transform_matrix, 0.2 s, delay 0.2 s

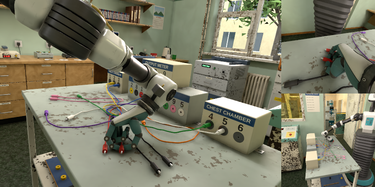R 110 -577 797, -44 -1 -90, -1 100 0, 1, tips 18 35 106, 21 58 108, 6 43 66, -10 40 59, -21 39 53. Base. Camera -366 -640 1109, 96 4 -27, 7 -99 8
matrix: -0.899 -0.015 -0.438 0.110 -0.013 1.000 -0.007 -0.577 0.438 -0.001 -0.899 0.797; gripper: 0.001; thumb: 0.018 0.035 0.106; index: 0.021 0.058 0.108; middle: 0.006 0.043 0.066; ring: -0.010 0.040 0.059; little: -0.021 0.039 0.053
base: 0.000 0.000 0.000

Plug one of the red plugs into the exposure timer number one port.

matrix: -0.896 -0.006 -0.445 0.112 -0.001 1.000 -0.011 -0.576 0.445 -0.009 -0.896 0.810; gripper: 0.000; thumb: 0.019 0.044 0.100; index: 0.021 0.048 0.102; middle: 0.006 0.044 0.063; ring: -0.010 0.041 0.056; little: -0.021 0.041 0.052
